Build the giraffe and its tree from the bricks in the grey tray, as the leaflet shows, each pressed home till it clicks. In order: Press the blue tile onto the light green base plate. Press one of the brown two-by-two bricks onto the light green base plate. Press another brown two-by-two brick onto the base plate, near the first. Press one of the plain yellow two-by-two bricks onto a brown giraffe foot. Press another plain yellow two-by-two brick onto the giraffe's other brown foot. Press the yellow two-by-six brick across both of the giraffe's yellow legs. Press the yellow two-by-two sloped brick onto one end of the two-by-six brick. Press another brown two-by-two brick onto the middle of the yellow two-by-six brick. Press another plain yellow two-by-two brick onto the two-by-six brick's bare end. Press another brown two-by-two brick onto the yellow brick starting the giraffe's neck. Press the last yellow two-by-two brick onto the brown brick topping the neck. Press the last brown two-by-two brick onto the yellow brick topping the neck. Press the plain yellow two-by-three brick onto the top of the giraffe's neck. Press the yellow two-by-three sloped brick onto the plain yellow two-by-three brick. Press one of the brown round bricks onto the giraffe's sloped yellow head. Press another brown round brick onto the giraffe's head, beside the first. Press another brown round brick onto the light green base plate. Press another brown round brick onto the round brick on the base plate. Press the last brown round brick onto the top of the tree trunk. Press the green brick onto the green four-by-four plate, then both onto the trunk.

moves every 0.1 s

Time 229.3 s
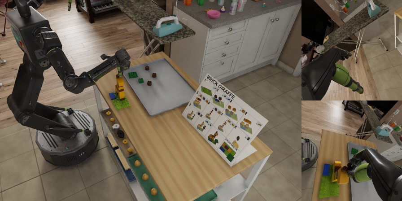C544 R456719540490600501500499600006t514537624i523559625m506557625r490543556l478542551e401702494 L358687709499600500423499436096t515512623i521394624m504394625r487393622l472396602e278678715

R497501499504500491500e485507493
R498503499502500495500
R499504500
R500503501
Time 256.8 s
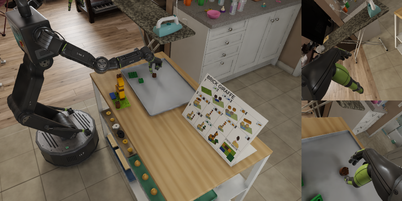C544 R508753599500600500563500577042t515518624i524575626m507576625r490540566l479539559e428706543 L358687709499600500423499436096t515512623i521394624m504394625r487393622l472396602e278678715

R498496500500531500500
R499498501500534500500
R499499500501535499500
R499499500501534499500
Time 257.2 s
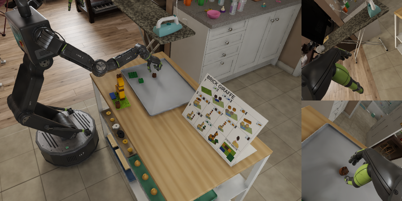C544 R508752599500600500593500538042t515518624i524575626m507576625r490540566l479539559e426709542 L358687709499600500423499436096t515512623i521394624m504394625r487393622l472396602e278678715

R499498501500534500500
R499497500500535500500
R499498500500535499500
R499499500499534500500
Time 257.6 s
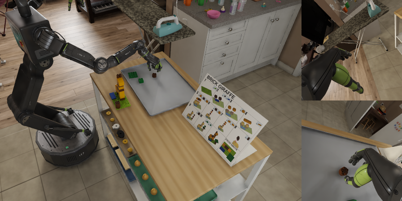C544 R508752599501600501598500480042t515518624i524575626m507576625r490540566l479539559e426711551 L358687709499600500423499436096t515512623i521394624m504394625r487393622l472396602e278678715

R498499500499532500500
R498503501500526500500
R498506501500517500500
R498504500499508500500
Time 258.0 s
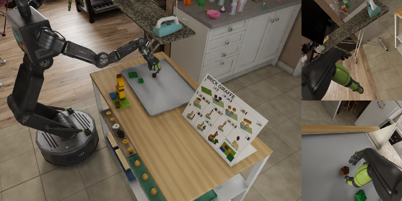C544 R508754600500600500586500449042t515518624i524575626m507576625r490540566l479539559e426709562 L358687709499600500423499436096t515512623i521394624m504394625r487393622l472396602e278678715

R499500499499503500500
hold
hold
R501506499
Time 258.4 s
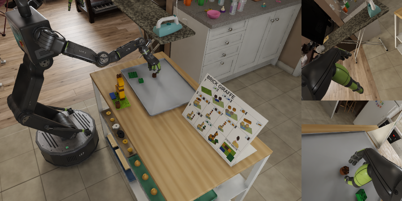C544 R508754600500600500585500447042t515518624i524575626m507576625r490540566l479539559e426709564 L358687709499600500423499436096t515512623i521394624m504394625r487393622l472396602e278678715

R502514498
R500516498
R499515499t500506500i500494500m500494500
R499511499t500512500i500488500m500488500
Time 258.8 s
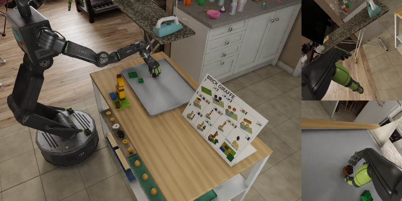C544 R509762599500600499585500447036t515521624i524572626m507572625r490540566l479539559e425710565 L358687709499600500423499436096t515512623i521394624m504394625r487393622l472396602e278678715

R499506499t500512500i500487500m500488500
R499502499t500502500i500498500m500499500
Rt501511497i499496498m499497498r500500498l500500499
Rt502521494i498492497m499492496r500500497l500500497
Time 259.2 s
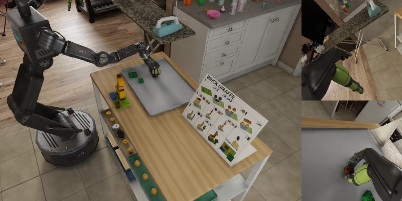C544 R509762599500600500585500447025t515527624i524567625m506567625r490540565l479539559e425710566 L358687709499600500423499436096t515512623i521394624m504394625r487393622l472396602e278678715

R499498499t503524491i498488496m499489495
R499487499t503523492r500500497l501500497
R498473497t503524492i498486496m500487496r500500497
R493460489501499500500l501501498e505496477
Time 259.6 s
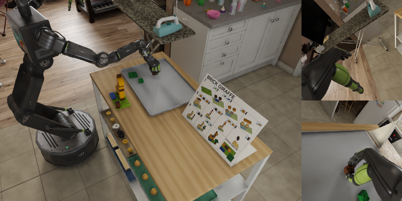C544 R508757599500600500585500447024t515528624i523567625m505567625r490540562l479539556e426710564 L358687709499600500423499436096t515512623i521394624m504394625r487393622l472396602e278678715

R486454479t502524492r500500497l500500498e505498464
R479454468500498500500
R474459460500497500500r500501497l500500498
R472462455500496501500
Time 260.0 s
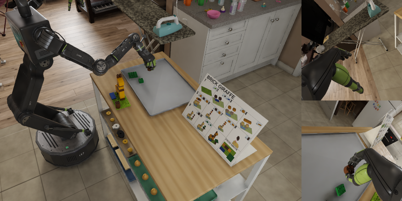C544 R499736584501600500587499451024t515528624i523567625m506566625r490541558l479540553e426710544 L358687709499600500423499436096t515512623i521394624m504394625r487393622l472396602e278678715

R472467452500495501500
R475473447500495501500r499501498l500501499
R478479444500494501500
R483486447500493501500
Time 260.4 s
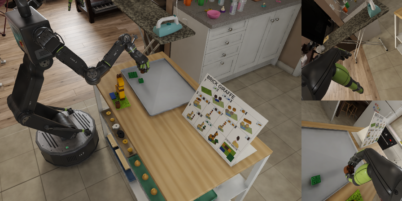C544 R489727564501600500591499457024t515528624i523567625m506566625r490542557l479541552e420707519 L358687709499600500423499436096t515512623i521394624m504394625r487393622l472396602e278678715

R487491451500493500500t501524492r500501499l500501499
R489495454500493500500
R490498455500493500500e472497468
R491500455500492501500e470511479
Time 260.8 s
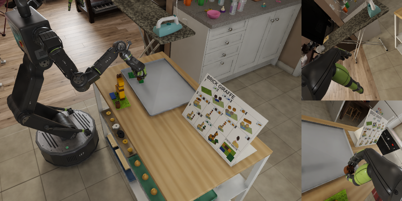C544 R484725541501600501595499469024t515528624i523567625m506566625r490542556l478542551e408702500 L358686708499600500423499436096t515512623i521394624m504394625r487393622l472396602e278678715

R488503451500491501500
R483506445499490500500
R473513448499489500500
R461519458499489500500
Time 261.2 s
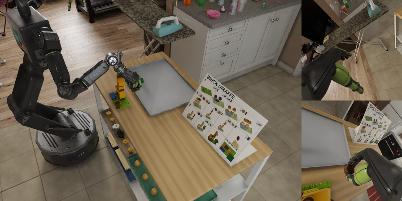C544 R475730519501600501599500485024t514528624i523567625m506566625r490542556l478542551e390713494 L358687708499600500423499436096t515512623i521394624m504394625r487393622l472396602e278678715

R453524478500490500500
R449527498500490500500
R454528508499492500500
R463528509499494500500
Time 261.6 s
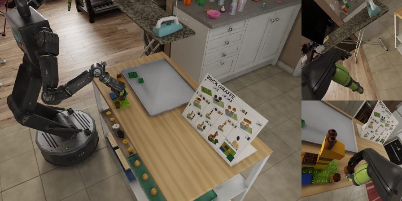C544 R454742517501600500600499498024t514528624i523567625m506566625r490542556l478542551e366723495 L358686708499600500423499436096t515512623i521394624m504394625r487393622l472396602e278678715

R477524507500496500500
R490519504
R497512501
R499504500500500501500
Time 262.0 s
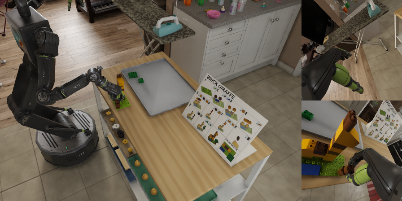C544 R450749519502600500600498501024t514528624i523567625m506566625r490542556l478542551e357726497 L358686708499600500423499436096t515512623i521394624m504394625r487393622l472396602e278678715

hold
hold
R500499500
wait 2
R501500501
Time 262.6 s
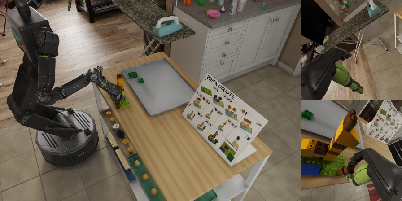C544 R450749519501600500600499501024t514528624i523567625m506566625r490542556l478542551e357726497 L358686708499600500423499436096t515512623i521394624m504394625r487393622l472396602e278678715

hold
hold
hold
R500503501500498499500
R500506501500497499500
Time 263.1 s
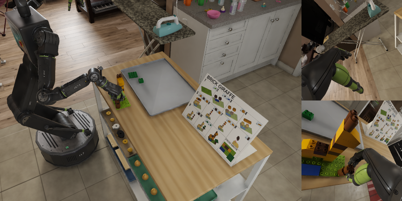C544 R450750519501600500600499502024t514528624i523567625m506566625r490542556l478542551e357726497 L358686709499600500423499436096t515512623i521394624m504394625r487393622l472396602e278678715

R500506500
R500504500500499500500
R499501501498500500500
R498500502497501499500
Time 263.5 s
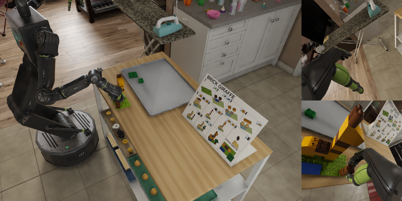C544 R450752519502600499600498504024t514528624i523566625m506566625r490542556l478542551e356727497 L358686709499600500423499436096t515512623i521394624m504394625r487393622l472396602e278678715

R498501500501500498500
R498501497504498497500
R501501497505500501500
R503501498503501505500
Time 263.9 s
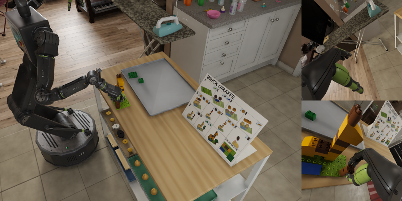C544 R450752519503600503600496504024t514528624i523566625m506566625r490542556l478542551e355727498 L358687709499600500423499436096t515512623i521394624m504394625r487393622l472396602e278678715

R503501501498500505500
R502501504494499503500e510494493
R498501503495500498500e497498498
R495501500498501494500
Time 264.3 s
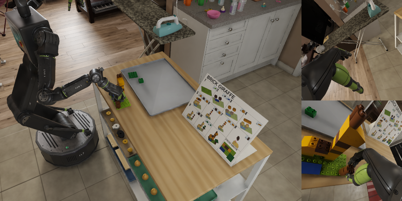C544 R451752520499600498600501505024t514528624i523566625m506566625r490542556l478542551e357726496 L358687708499600500423499436096t515512623i521394624m504394625r487393622l472396602e278678715

R496501499501501497500
R500502498503500502500
R502503499503499502500
R501506499
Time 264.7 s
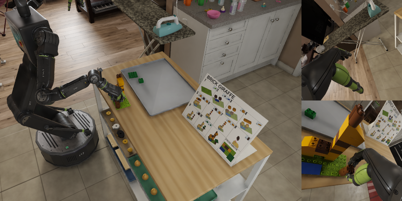C544 R450752519502600500600498504024t514527624i523566625m506566625r490542556l478542551e356726496 L358686709499600500423500436096t515512623i521394624m504394625r487393622l472396602e278678715

R500508499
R500510499500500501500
R500509499
hold
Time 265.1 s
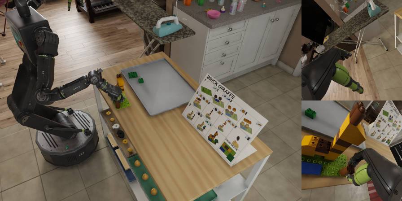C544 R450753519503600501600497504024t514527624i523566625m506566625r490542556l478542551e355726497 L357687709500600500423500436096t515512623i521394624m504394625r487393622l472396602e278678715

hold
R500506499t501519495i499490498m500491497
R500503499t500506499i500497499m500497499
R500501499t500499500i500501500m500501500
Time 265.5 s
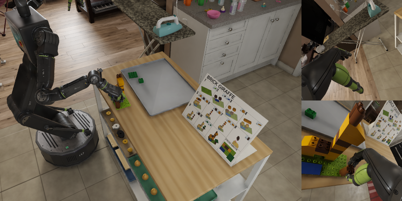C544 R450753519502600501600498504025t514526624i524567625m506566625r490542556l478542551e356726497 L358687709499600500423499436096t515512623i521394624m504394625r487393622l472396602e278678715

R500500499t500497500i500503500m500503500
R500499500t500496500i499505500m500505500
R500496500t500494500i500507500m500507500r500500503l500499504
R501484499t501495500i500505500m500505500r500499504l500499503
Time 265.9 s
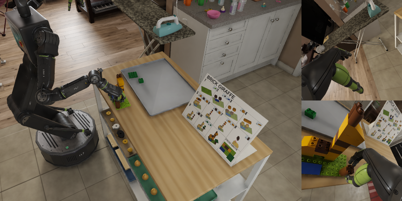C544 R451752519501600501600499504037t514521624i523573625m506573625r490542558l478541553e356726496 L358686708499600500423499436096t515512623i521394624m504394625r487393622l472396602e278678715

R505474494t501497500r500498507l501498506
R518481479r500499504l500499503
R532494463t500498500i500502500m501502500r500500504l500500503
R540506456r500500502l500500502
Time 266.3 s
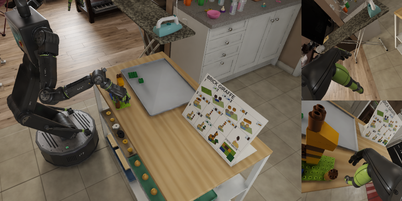C544 R458746510501600501600499504041t515519624i523575625m506574625r490541563l478540557e364722493 L358686709499600500423499436096t515512623i521394624m504394625r487393622l472396602e278678715

R543512456t500499500i500501500r500500502
R548509467r500500502
R551500485499502499500l501500501
R543488516499504499500r500499501
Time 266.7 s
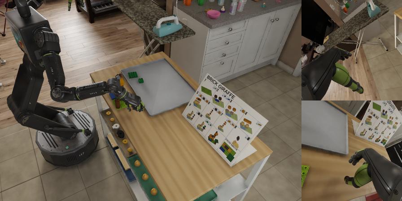C544 R479749496501600501600499503043t515518624i523576625m507576625r490541565l478539559e381716492 L358686708499600500423500436096t515512623i521394624m504394625r487393622l472396602e278678715

R530480544499506499500
R517481559499506499500
R508485564499505499500
R502490565500503500500e522495510
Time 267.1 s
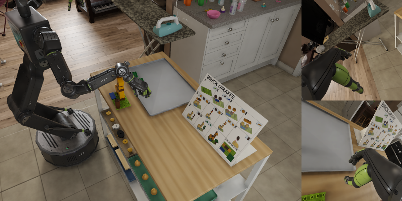C544 R489742523501600500600499495043t515518624i523576625m507576625r490540566l479540559e394713496 L358687709499600500423499436096t515512623i521394624m504394625r487393622l472396602e278678715

R499493565
R497495566500496500500
R495496566500492500500
R494496565501488500500
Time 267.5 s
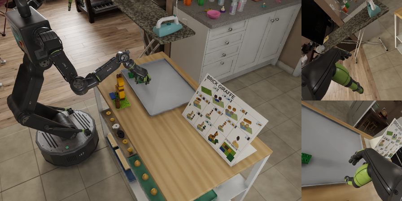C544 R488740552500600499600500502043t515518624i523576625m507576625r490540566l479540559e404711503 L358687709499600500423499436096t515512623i521394624m504394625r487393622l472396602e278678715

R493498565501485500500
R493503565501484500500
R494510561501485500500
R495522545501487500500
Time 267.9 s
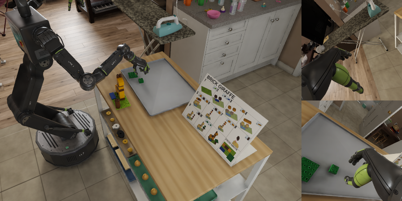C544 R485743579500600500597500524043t515518624i523576625m507576625r490540566l479540559e412715516 L358687709499600500423499436096t515512623i521394624m504394625r487393622l472396602e278678715

R496530527500490500500
R497527511
R499518503
R499509499
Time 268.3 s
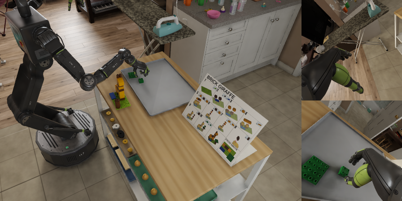C544 R485754584500600499595500530043t515518624i523576625m507576625r490540566l479540559e411719520 L358687709499600500423499436096t515512623i521394624m504394625r487393622l472396602e278678715

hold
hold
hold
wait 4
R498498500e497505504
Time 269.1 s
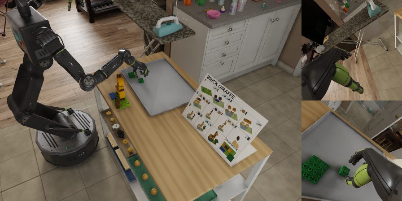C544 R485754584500600500595500530043t515518624i523576625m507576625r490540566l479540559e411719520 L358687709499600500423499436096t515512623i521394624m504394625r487393622l472396602e278678715

Re493514512
Re489521519
Re488522523
Re489520525
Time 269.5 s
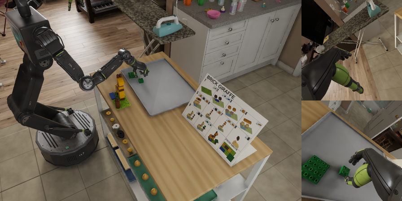C544 R484754584500600500595500530043t515518624i523576625m507576625r490540566l479540559e407727527 L358687709499600500423499436096t515512623i521394624m504394625r487393622l472396602e278678715

R499499500500499500500e489518526
Re493512519
R499499499
hold
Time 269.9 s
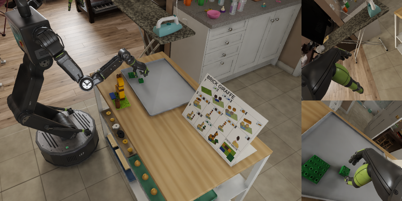C544 R484754584500600500595500531043t515518624i523576625m507576625r490540566l479540559e403732534 L358687709499600500423499436096t515512623i521394624m504394625r487393622l472396602e278678715

hold
hold
R500507500
R500514499500501500500
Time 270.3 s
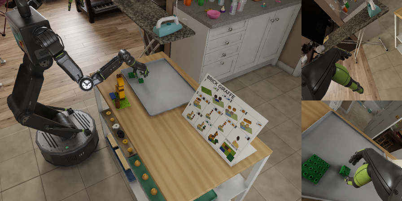C544 R485755584501600500595499531043t515518624i523576625m507576625r490540566l479540559e403733534 L358687709499600500423499436096t515512623i521394624m504394625r487393622l472396602e278678715

R499516499
R500515499500500500500t500506500i500494500m500494500
R499512499t500512500i500488500m500488500
R499506499i500488500m500488500
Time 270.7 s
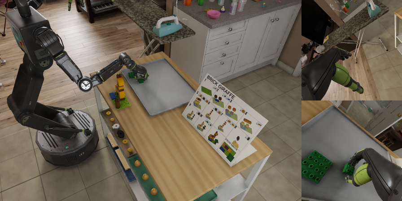C544 R485762584500600500595500531032t515523624i524570626m507570625r490540566l479540559e401734534 L358687709499600500423499436096t515512623i521394624m504394625r487393622l472396602e278678715

R499502500t500503500i500498500m499499500
Rt501514496i499495498m499496497r500501498l500500499
R499501499t503526491i498490496m499490495r500500497l500500497
R500498499t504531488i498486495m500487494r500500497
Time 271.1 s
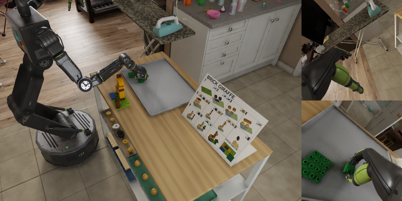C544 R485763584500600500595500531026t515526624i523568625m506568625r490540564l479540558e401734535 L358687709499600500423499436096t515512623i521394624m504394625r487393622l472396602e278678715

R500486500t503529489i498485495r500500497l501500498
R497474503t503529489i498483495m499484494r500500497l501501498
R485471516500502500500r500500497l501501498
R473475531500504499500r500500497l500500498
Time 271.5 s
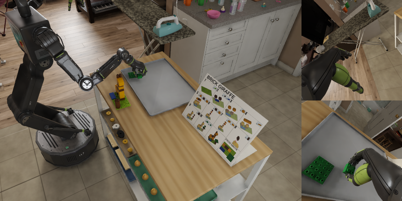C544 R482754587500600500596500529025t515527624i523568625m506568624r490540561l479540555e402734536 L358687709499600500423499436096t515512623i521394624m504394625r487393622l472396602e278678715

R467489540501504499500i499483495m500485495r500501497l500500498
R468504539501504500500
R478514526r500501498l500501498
R490516511500501500500
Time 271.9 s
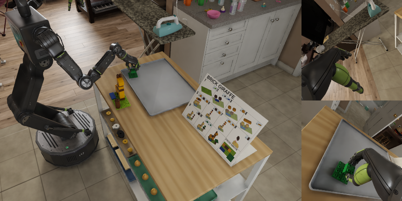C544 R470755603501600501597499524025t515527624i524568625m507568625r490541557l479541552e398738545 L358687709499600500423499436096t515512623i521394624m504394625r487393622l472396602e278678715

R496511502
Rt503530489m499485494r499501499l500501499
hold
R500499499
R500500499r500501499
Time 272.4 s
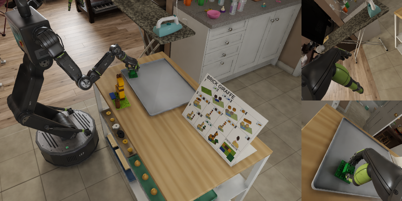C544 R469757603501600501597499524025t515527624i524567625m507568625r490542556l478542551e396739545 L358687709499600500423499436096t515512623i521394624m504394625r487393622l472396602e278678715

R500503499
R499505499499501500500
R499505499
R500503499500501500500
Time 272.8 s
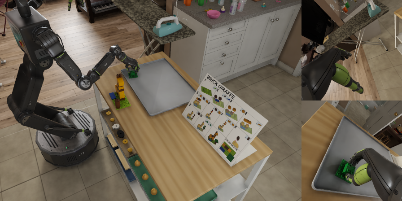C544 R469760603501600500597499523025t515527624i524567625m507568625r490543556l478542551e396739545 L358687709499600500423499436096t515512623i521394624m504394625r487393622l472396602e278678715

R501501498502501501500
R501500498502501502500
R500500500498499502500
R499499503495498500500
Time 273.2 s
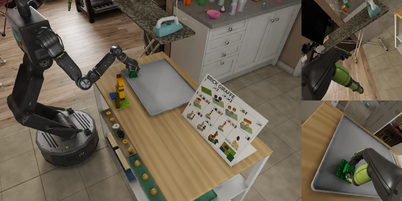C544 R469760603499600500597501523025t515527624i524567625m507568625r490543556l478542551e396739545 L358687709499600500423499436096t515512623i521394624m504394625r487393622l472396602e278678715

R497499501497500496500
R495500498501501494500
R497500496505500497500
R502500495507499502500
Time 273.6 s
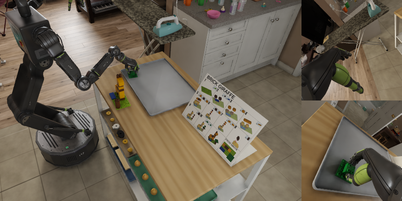C544 R468760603504600501597496523025t515527624i524567625m507568625r490543556l478542551e394740544 L358687709499600500423499436096t515512623i521394624m504394625r487393622l472396602e278678715

R504500497502500505500
R504500501497501506500
R501500502497501502500
R497501501499500497500
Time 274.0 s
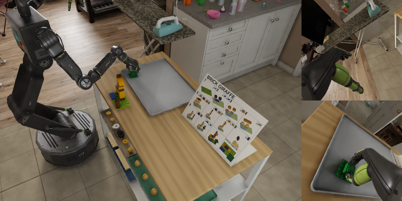C544 R470760603498600500598502522025t515527624i524567625m507568625r490543556l478542551e397739546 L358687709499600500423499436096t515512623i521394624m504394625r487393622l472396602e278678715

R496503499500499497500
R497505499
R498507499
R499510499
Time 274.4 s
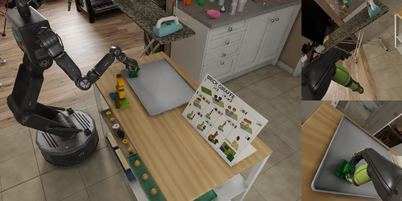C544 R469760603502600501597498523025t515527624i524567625m507568625r490543556l478542551e395739545 L358687709499600500423499436096t515512623i521394624m504394625r487393622l472396602e278678715

hold
R498507498
hold
hold
R498494498
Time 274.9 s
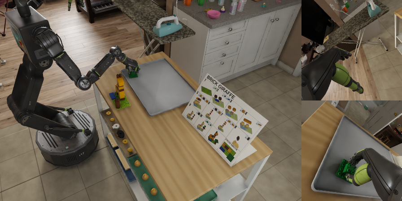C544 R469761603501600500597499523025t515527624i524567625m507568625r490543556l478542551e395740545 L358687709499600500423499436096t515512623i521394624m504394625r487393622l472396602e278678715

R499480496
R505464488
R508457476500499499500
R512460461500498500500
